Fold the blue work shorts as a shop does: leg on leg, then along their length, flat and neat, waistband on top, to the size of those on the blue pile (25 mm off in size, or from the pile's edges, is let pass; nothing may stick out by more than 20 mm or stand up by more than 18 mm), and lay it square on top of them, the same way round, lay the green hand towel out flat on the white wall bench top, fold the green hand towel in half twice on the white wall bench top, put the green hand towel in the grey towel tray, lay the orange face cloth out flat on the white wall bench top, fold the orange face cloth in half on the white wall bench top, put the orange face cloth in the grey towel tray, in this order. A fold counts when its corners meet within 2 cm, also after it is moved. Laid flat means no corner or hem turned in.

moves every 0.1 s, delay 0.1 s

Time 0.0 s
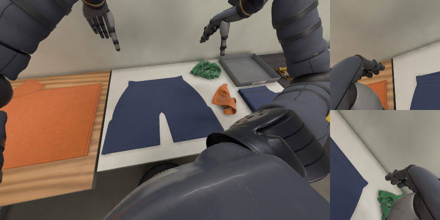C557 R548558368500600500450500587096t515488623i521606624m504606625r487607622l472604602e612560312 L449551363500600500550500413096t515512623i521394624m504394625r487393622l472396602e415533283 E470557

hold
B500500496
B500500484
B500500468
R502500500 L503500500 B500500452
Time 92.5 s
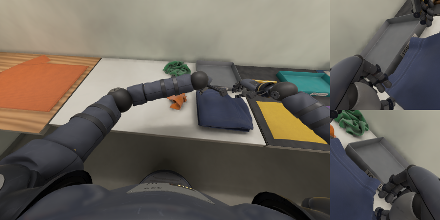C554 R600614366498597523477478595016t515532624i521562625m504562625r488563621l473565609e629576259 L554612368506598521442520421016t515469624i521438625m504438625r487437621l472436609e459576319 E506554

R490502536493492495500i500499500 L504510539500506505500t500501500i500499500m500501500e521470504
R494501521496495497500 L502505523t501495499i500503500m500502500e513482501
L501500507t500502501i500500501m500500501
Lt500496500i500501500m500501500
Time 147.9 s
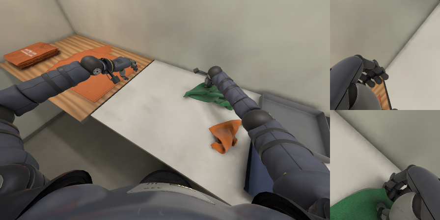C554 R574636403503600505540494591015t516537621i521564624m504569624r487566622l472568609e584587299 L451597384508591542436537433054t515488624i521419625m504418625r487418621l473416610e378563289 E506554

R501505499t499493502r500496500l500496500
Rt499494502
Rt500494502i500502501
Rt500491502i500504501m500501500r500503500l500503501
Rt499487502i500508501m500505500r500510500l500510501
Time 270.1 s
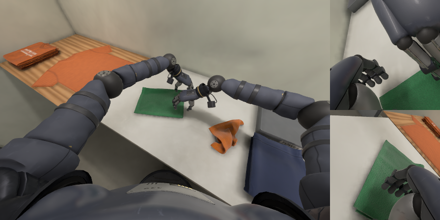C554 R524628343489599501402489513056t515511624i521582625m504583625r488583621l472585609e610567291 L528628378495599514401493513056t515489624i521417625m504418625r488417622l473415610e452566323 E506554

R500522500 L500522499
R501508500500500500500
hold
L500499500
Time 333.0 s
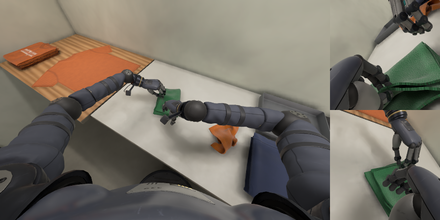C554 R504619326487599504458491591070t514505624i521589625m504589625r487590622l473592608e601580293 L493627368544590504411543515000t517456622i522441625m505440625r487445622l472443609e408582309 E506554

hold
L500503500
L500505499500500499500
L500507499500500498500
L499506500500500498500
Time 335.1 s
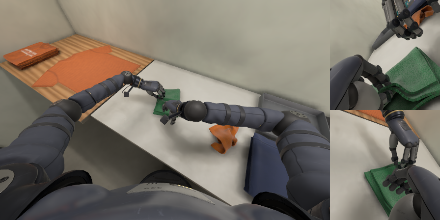C554 R504619326487599504458491591070t514505624i521589625m504589625r487590622l473592608e601580293 L492628365547588501413546519000t517456622i523441625m505440625r487445622l472443609e408584307 E506554

L499510500
L499506500
hold
hold
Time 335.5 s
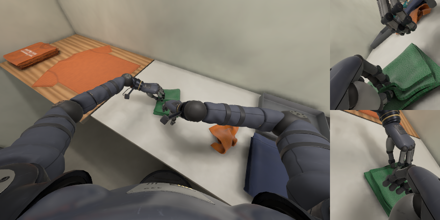C554 R504620326487599504458491591070t514505624i521589625m504589625r487590622l473592608e601580293 L491631365547588501413546520000t517456622i523441625m505440625r487445622l472443609e408585307 E506554

hold
L500499500498500499500t503475487i498517494m500508497
L501498500497501499500t501489495i498509497m500504499r500496500l500497500
L502498500t499507501i498499499m499498500r500492500l500493500
L502497501498501500500t498512502i498497500l500493500
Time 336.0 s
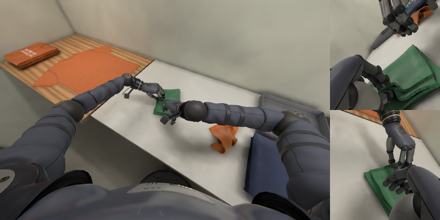C554 R504620326487599504458491591070t514505624i521589625m504589625r487590622l473592608e601580293 L492631365548588498414547519002t516458622i522440625m504440625r487442622l472441609e409585308 E506554

L501497500497502500500t499518502i499492500m500493500r500491500l500492500
L502498500497502500500i500495501m500496501r500496500l500496500
L502498500498501500500t500510500i500493500m500493500r500493500l500493500
L501498500498501499500t500503500i500497500m500497500r500497500l500496500
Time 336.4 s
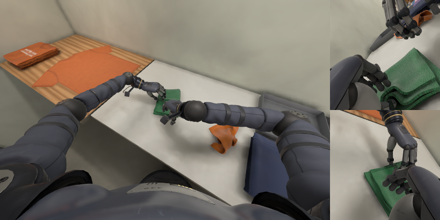C554 R504620326487599504458491591070t514505624i521589625m504589625r487590622l473592608e601580293 L492630365548588493414548519026t515475624i521434626m504434626r487434622l472433609e412584309 E506554

L501497500497501499500t500504500i500495500m500495500r500494500l500493500
L502498499497501500500t500502500
L503498495t500502500m500497500
L502499489
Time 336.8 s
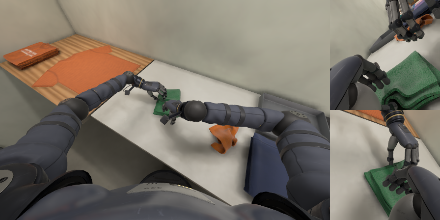C554 R504620326487599504458491591070t514505624i521589625m504589625r487590622l473592608e601580293 L493629364548587490415549518033t515477624i521429626m504429625r487428622l472426609e413584310 E506554

L499500485
L497500483
L496500483
L496500483e484499492
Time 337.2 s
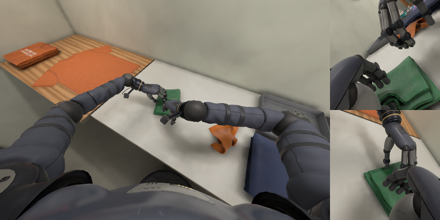C554 R504619326487599504458491591070t514505624i521589625m504589625r487590622l473592608e602580293 L492629357548587490415549518034t515478624i521429626m504428625r487428622l472426609e406585306 E506554

L496500483e485498492
L496500482e486499492
L496500482
L496500483
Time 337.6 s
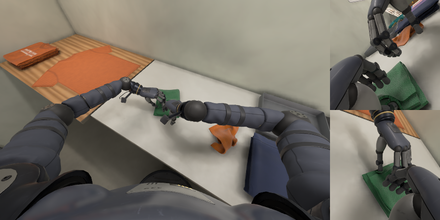C554 R504619326487599504458491591070t514505624i521589625m504589625r487590622l473592608e601580293 L491629350548587490415549518034t515478624i521429626m504428625r487428622l472426609e400584302 E506554

L496499483
L495500483
L493500483
L493500483
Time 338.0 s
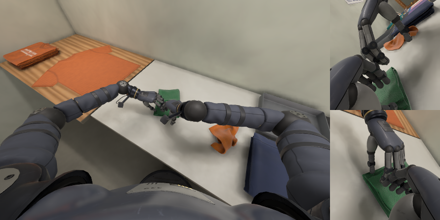C554 R504619326487599504458491591070t514505624i521589625m504589625r487590622l473592608e601580293 L488629342548587490415549518034t515478624i521429626m504428625r487428622l472426609e394584298 E506554

L491500484
L489499485
L486495491
L484492498e490491495
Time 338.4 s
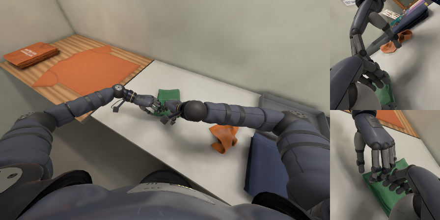C554 R504619326487599504458491591070t514505624i521589625m504589625r487590622l473592608e601580293 L484628336548587490415549518034t515478624i521429626m504428625r487428622l472426609e388583293 E506554

L489494501
hold
L500500500
hold
R501500501500499500500 L499499500t500501500i500499500r500499500l500499500
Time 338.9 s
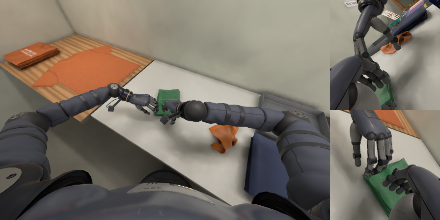C554 R504619326487599504458491591070t514505624i521589625m504589625r487590622l473592608e601580293 L481626337548587490415549518034t515478624i521429626m504428625r487428622l472426609e387581292 E506554

R507497507501493499500 L495497501500500501500
R514494513502487499500t500501500i500499500m500499500r500499500l500499500 L490494503501499502500i500498500m500499500
R517493516502484500500e521478492 L488492504501499503500t500501500i500499500r500499500l500499500
R517494517502483500500t501502500 L488492504500499504500t500502500i500499500m500498500r500499500l500498500
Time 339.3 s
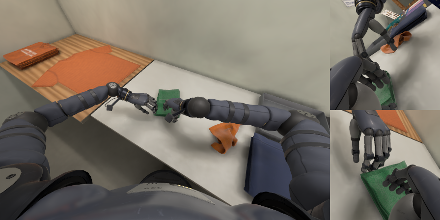C554 R508618330487599504447490584069t514505624i521589625m504589625r487590622l473591608e608574290 L478625337547588491414547518036t515478624i521428626m504428625r487427622l472425609e385579291 E506554

R515495518502483500500t501501500l500499501 L489493505500499504500i500499500
R513497518502484500500t500502500i500499500r500499500 L489494506501499503500r500498500
R511497519502484500500t500500501m500499500 L489495508501498503500i500499500m500499500
R509499520503484500500t500502500r500499500 L489495509501498503500t500502500i500498500m500498500r500498500l500498500
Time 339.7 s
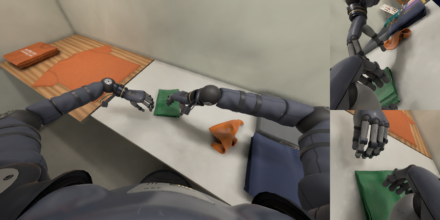C554 R514616338487599503428488568067t515506624i521588625m504589625r487589622l473590609e612567289 L473622340542590492411543517038t515480624i521426626m504426625r487426622l472424609e383576291 E506554

R506500521503483501500t500501500i500499500m500498500 L490495510500499503500
R505501523503483502500t500499500m500500501r500499500l500499500 L490495512500500504500t500503500i500497500m500498500r500498500l500497500
R505502524503484502500t500499500i500499500m500499500 L491496517501500504500
R505504524503484502500t500501500r500498500 L491497521501500504500t501503500i500498500m500498500r500497500l500498500
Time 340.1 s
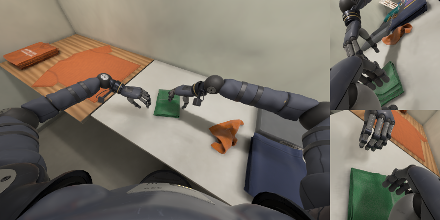C554 R517616347484599504414484548066t515507624i521587625m504588625r487588622l473589609e611566291 L468620345537593493409538516043t514482624i521424626m504424625r487424622l472421609e384574293 E506554

R504506525503484502500t500507500i500497500m500498500 L492496525501500504500m500498500e511494515
R505507525503483502500t500502500i500498500l500499500 L493496528501500504500t500503500i500498500m500497500r500497500l500498500e514494517
R505509525503483502500t500505500i500496500m500498500 L494497531501500503500t500502500e517495519
R504509524503485502500t500498500i499500500m500499500 L495498529500500503500
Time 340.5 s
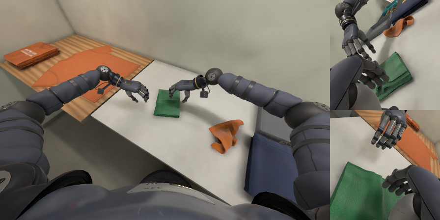C554 R518619358480598503405480525060t515510625i521585625m504586625r487586622l473588609e603572295 L465619356532594495407533516048t515485624i521422626m504421625r487421622l472419609e390572300 E506554

R502506515502491502500i500501500 L497499518i500499500
L499499506
hold
hold
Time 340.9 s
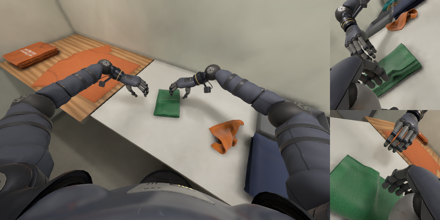C554 R519621363477597503404477514061t515509625i521585625m504585625r487586622l473587609e599574297 L463618363530595494406531516050t515486624i521421626m504421625r487420622l472419609e393572303 E506554

hold
hold
L500501501
L500501500
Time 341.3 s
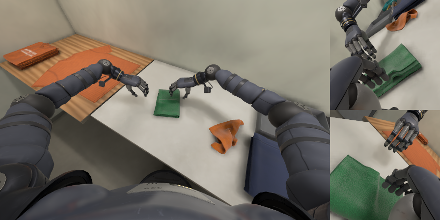C554 R519621363477597503404477514062t515509624i521585625m504585625r487586622l473587609e599574297 L463618363530595494406531516050t515486624i521421626m504421625r487420622l472419609e393572303 E506554

hold
hold
hold
R508499499 L509500494502499503500t500501500i500499500m500499500r501499500l501498500
R515498497 L519500487503498505500t500502500i500498500m500498500r501498500l501497500
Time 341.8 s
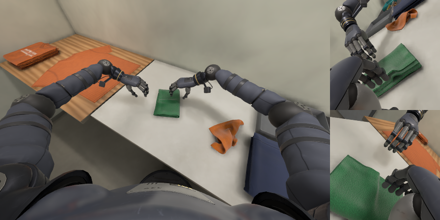C554 R519621363478597503404477514062t515509624i521585625m504585625r487586622l473587609e600574297 L464618363530595495406530516050t515486624i521421626m504421625r487420622l472419609e393572302 E506554

R518498496e512496493 L523501484504498506500
R517498497 L523502484504498506500t500502500i500497500m500498500r500498500l500498500
R516499498 L522502485504498506500i500498500
R513500498 L522503485503498506500t500502500i500498500m500498500r500498500
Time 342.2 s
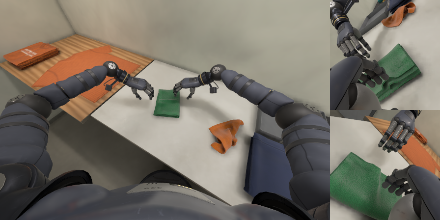C554 R527620362477597503404477514062t515509624i521585625m504585625r487586622l473587609e604573294 L473619356521598501403521515054t515488624i521418626m504419625r488418622l473415609e391570302 E506554

R512500500 L522504485503498505500
R511500501 L522505484503499504500t500502500i500499500l500499500
R511501501 L520506484503499504500m500499500e504495505
R510502502 L519508485502499504500i500499500m500499500r500499500l500499500
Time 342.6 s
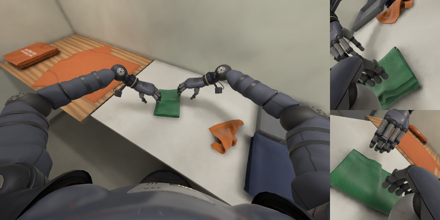C554 R532620362477597503404477514062t515509624i521585625m504585625r487586622l473587609e606573292 L482621350513599506402513513057t515490624i521417626m504417625r488416622l472414609e392569303 E506554

R510502502 L516512488503499504500t500501500
R509501502 L513518491503499504500
R507500502 L507522495502499503500
R504500501 L501523498
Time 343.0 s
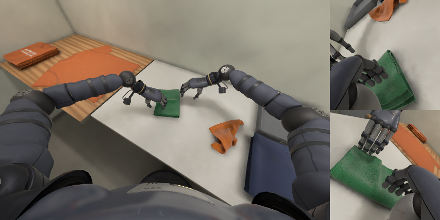C554 R536621363477597503404477514062t515509624i521585625m504585625r487586622l473587609e607573292 L488627345507599510401506512059t515490624i521416626m504416625r488416622l472413609e395570305 E506554

L499515500
R500500500
hold
hold
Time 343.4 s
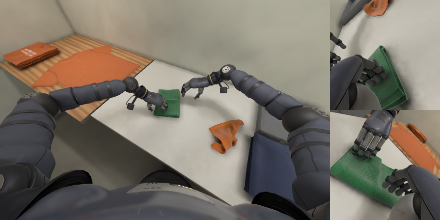C554 R537621363477597503404477514062t515509624i521585625m504585625r487586622l473587609e607574292 L488633345507599510401505512059t515491624i521416626m504416625r488416622l472413609e396572305 E506554

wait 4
L501499500t500497500i500501500m500501500r500506500l500506500
L502499500t501490500i500504500m500502500
L503500499t500497500i500501500m500501500
Lt501487499i500506500m500504500r500503500l500502500
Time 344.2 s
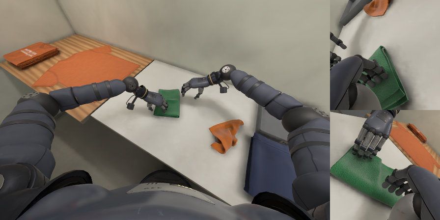C554 R537621363477597503404477514062t515509624i521585625m504585625r487586622l473587609e607574292 L489632345507599510401505512053t515486624i521418626m504417625r488421622l472419609e396572305 E506554

L503500500500500499500t500499500i500503500r500501500
L503500500t500494500i500504500m500502500r500502500l500502500
L503500500t501484497i500510499m500506499r500504500l500504500
L503500499500500499500t502470491i499517497m500509498l500504500
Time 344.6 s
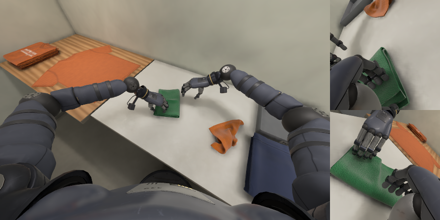C554 R537621363477597503404477514062t515509624i521585625m504585625r487586622l473587609e607574292 L490632345507599510401506512044t516480624i521422626m504421625r488423622l472421609e397572305 E506554

L503500499t503466488i499520496m501512498r500505500l500505500
L502500499500500499500t502475490i499517496m501511498r500506500l500506500
L503500500t501489497m500509499r500508500l500507500
L503500500499500499500t500495499r500507500l500507500
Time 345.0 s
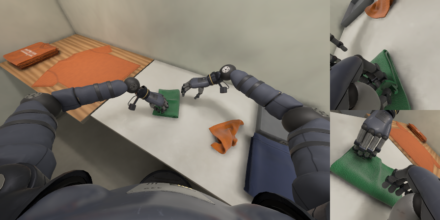C554 R537621363477597503404477514062t515509624i521585625m504585625r487586622l473587609e607574292 L491632345509599510401508512004t517453617i520436624m504432623r488429622l472427609e397573306 E506554

L503500500499500498500t500497500i500509498m500505500r500506500l500506500
L503500499r500505500l500505500
L503500499500500498500l500504500
Lt499498500m500503500r500503500l500503500
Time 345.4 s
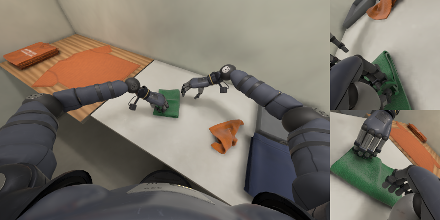C554 R537621363477597503404477514062t515509624i521585625m504585625r487586622l473587609e607574292 L492632345511599509401510512003t517455619i520437624m504436624r488437622l472435609e397574305 E506554

L501500500500500499500t499501501i500505499m500502500
Lt499503502i500503500r500502500l500502500
Lt499505502i501501500
Lt499505502m500500501r500502500
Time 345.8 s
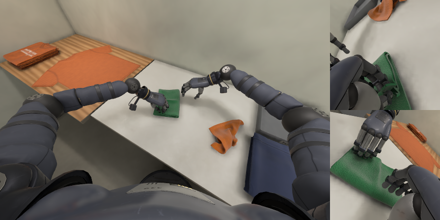C554 R537621363477597503404477514062t515509624i521585625m504585625r487586622l473587609e607574292 L493632345512599509401511512005t516458621i520439624m504437624r488440622l472438609e397574305 E506554

Lt499505502l500501500
Lt499505502i500499501
L500501500
Ll500501500
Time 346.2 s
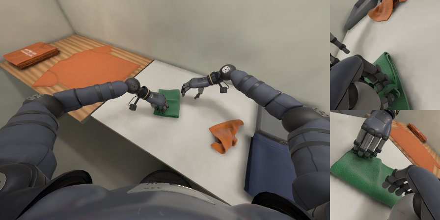C554 R537621363477597503404477514062t515509624i521585625m504585625r487586622l473587609e607574292 L493632345512599509401511512012t515464624i521438625m504437625r488441622l472439609e397574305 E506554

Lr500501500
Ll501501500
Lt500501500
Lt500502501m500501500r500497500l500497500
L501500500t500499500i500501500r500501500l500501500
Lt500492498i500504499m500502499
Lt501485495i500507498m500504498
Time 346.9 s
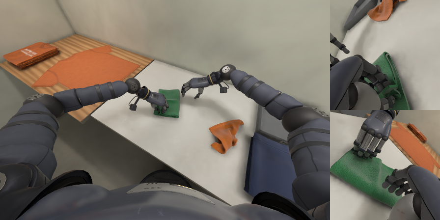C554 R537621363477597503404477514062t515509624i521585625m504585625r487586622l473587609e607574292 L493632345512599509401511512010t515464624i521440625m504438625r488442622l472440609e397574305 E506554

Lt501487496
Lt500493498i500504499
Lt500495498m500502500
Lt500496499i499503499r500501500l500501500
Lt500498499i499502499m500501500
Lt499500500i500501500
Lt500501500
Lt500501500i500500501
L500497500t499501500
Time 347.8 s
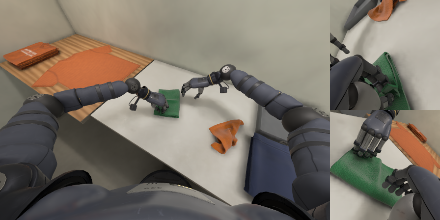C554 R537621363477597503404477514062t515509624i521585625m504585625r487586622l473587609e607574292 L493632345512599509401511512007t516462623i521441625m504439625r488444622l472442609e397574305 E506554

L501492499t499501501m500500501
L501488499
L501487500r500501500l500501500e499492502
L501487500500500499500t500499500m500501500r500502500l500502500e498492501
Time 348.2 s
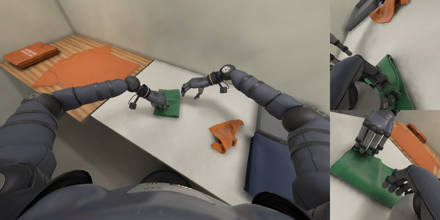C554 R537621363477597503404477514062t515509624i521585625m504585625r487586622l473587609e607574292 L494628344512599509401511512009t515464624i521440626m504439626r488444622l472442609e397572306 E506554

L500487500500500497500i500501500e497496499
R500500500 L499489500499500496500e495499497
L497491500499500495500m500501500
L495496501499500495500
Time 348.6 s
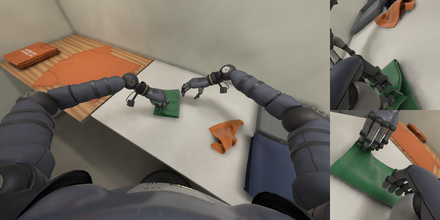C554 R537621363477597503404477514062t515509624i521585625m504585625r487586622l473587609e607574292 L493623344518598509402517512008t515464624i521441626m504439626r488445622l472444609e395571305 E506554

L493503501500500496500
L492509501500500497500r500501499l500501500
L492511501499500497500
L494512501499500497500
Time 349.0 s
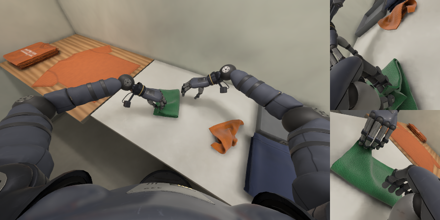C554 R537621363477597503404477514062t515509624i521585625m504585625r487586622l473587609e607573292 L490626345523597508403522512008t515464624i521441626m504440626r488446621l472444609e393574302 E506554

L496512501500500497500
L497512500t500499500
L499512499500500499500
L500509500
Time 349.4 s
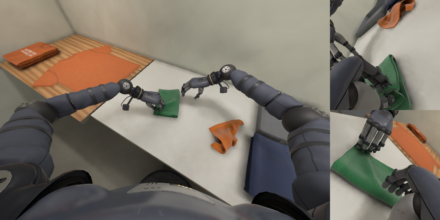C554 R537621363477597503404477514062t515509624i521585625m504585625r487586622l473587609e607573292 L489631345526596508404525512008t515463624i521441626m504440626r488446621l472445609e392577300 E506554

Li500501500m500501500
Lt500499500
Lm500502499
Li500501499
L501500500500500504500m500501499l500499500
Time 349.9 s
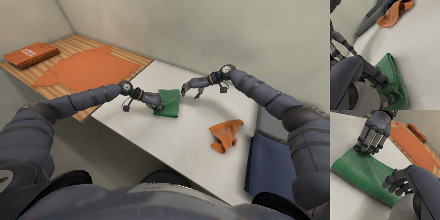C554 R537621363477597503404477514062t515509624i521585625m504585625r487586622l473587609e607573292 L489632345526596508404525512007t515463625i521441626m504441625r488447621l472445609e393578300 E506554

L502498499501500509500m500501500r499498501l500498500
L502498499501500510500t500508500i500494500m500495500r500491500l500491500
L500499500501500506500t500506500i500496500m500497500r500491501l500492500
L498499501501500503500t500510500i500492501m500493500r500487500l501492500
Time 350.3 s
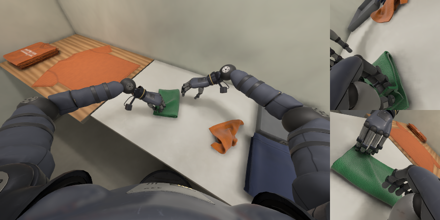C554 R537621363477597503404477514062t515509624i521585625m504585625r487586622l473587609e607573292 L489632345515598509402514512015t515468625i521438625m504438625r488440621l472438609e394574303 E506554

L497500500500500502500t500504500i500497500m500497500r500494500l500495500
L497499500500500502500t500507500i500493500m500493500r500492500l500491500e500494502
L498499500500500502500t500502500i500498500m500498500r500498500l500496500
L498499501500500502500t500507500i500493500m500493500r500493500l500492500
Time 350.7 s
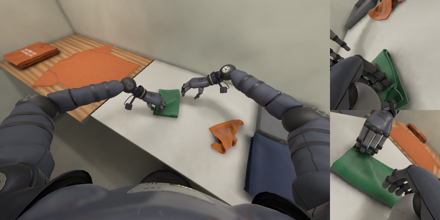C554 R537621363477597503404477514062t515509624i521585625m504585625r487586622l473587609e607574292 L488631345512599509401511512027t515474625i521432625m504432625r488431622l472430609e394573304 E506554

L497501500t500502500i500498500m500499500r500498500l500499500
L497500500501500501500t500507500i500494500m500494500r500493500l500493500
L497500500501500501500t500501500i500499500m500499500r500499500l500499500
L497500501500500501500t500507500i500494500m500493500r500494500l500493500
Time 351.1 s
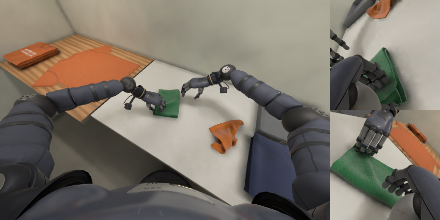C554 R537621363477597503404477514062t515509624i521585625m504585625r487586622l473587609e607574292 L487632345510599510401509512037t515479625i521427626m504427625r488426622l472424610e394572303 E506554

L497500501500500501500t500501500i500499500m500498500r500499500l500499500
L498499501500500501500t500507500i500493500m500493500r500493500l500493500
L497500500500500501500
L498500500500500501500
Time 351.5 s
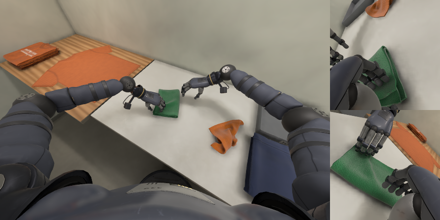C554 R537621363477597503404477514062t515509624i521585625m504585625r487586622l473587609e607574292 L486632346509599510401507512048t515484625i521421626m504421626r488421622l472419610e394572303 E506554

hold
hold
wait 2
R496500500 L496487500
R492500500 L491476502499500499500i500501500m500501500r500501500
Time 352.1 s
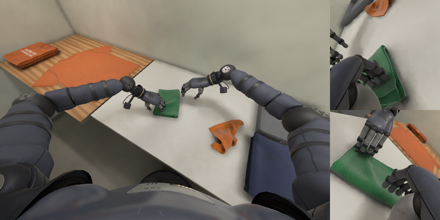C554 R537621363477597503404477514062t515509624i521585625m504585625r487586622l473587609e606574292 L485631345508599509401507512051t515486625i521420626m504420626r488419622l472417610e393571303 E506554

R488499499 L484475507498501496500
R485499500 L479481512496503493500t500499500l500501500
R483500500 L476486517495503491500t500499500
R483501500e494497506 L475490520495503492500
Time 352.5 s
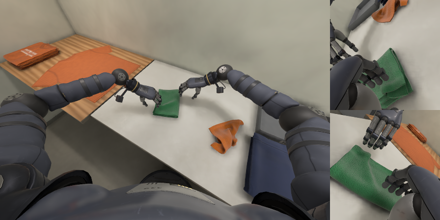C554 R531621363477597503404477514062t515509624i521585625m504585625r487586622l473587609e604574294 L478621349516599505402515514050t515486625i521421626m504420626r488420622l472418610e389570301 E506554

R482500500 L475494521496502493500
R481499500 L476495522496502494500e504501503
R480500500 L476497522495502494500e508501507
R482500500 L478498522496502495500
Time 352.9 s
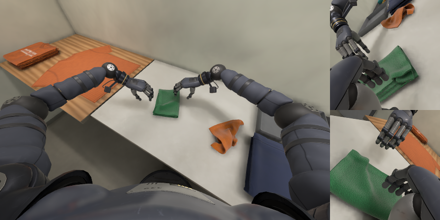C554 R523621363478597503404477514062t515509624i521585625m504585625r487586622l473587609e600573297 L468618358526597498405526516050t515486625i521421626m504420626r488420622l472418610e391571301 E506554

R489500500 L487500513498501497500
L496500504
L500500500500500500500
hold
